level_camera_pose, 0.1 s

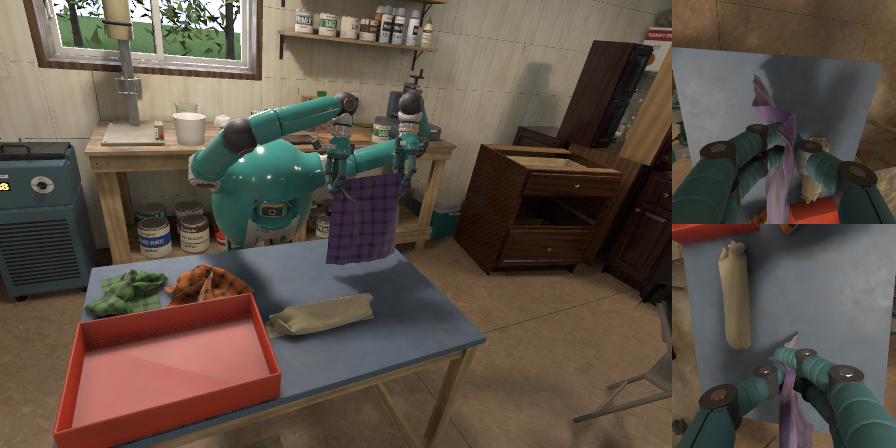R 39 402 1003, -2 96 -29, -42 26 87, 0, tips 0 -2 145, 12 0 145, -12 5 148. L 257 392 1098, 4 96 -27, 40 -26 -88, 0, tips 0 8 146, 12 -4 147, -12 -4 148. Base. Camera 689, 5 46 89, 99 -11 0
R510600501498596471458526587000t500500500i500500500m500500500 L564598524504596473540474412000t500500500i500500500m500500500 B500500500

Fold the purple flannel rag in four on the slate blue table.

R507600506498596471458525587000t500521487i500486492m500481489 L562598530503596473541474412000t500477487i500518491m500519490
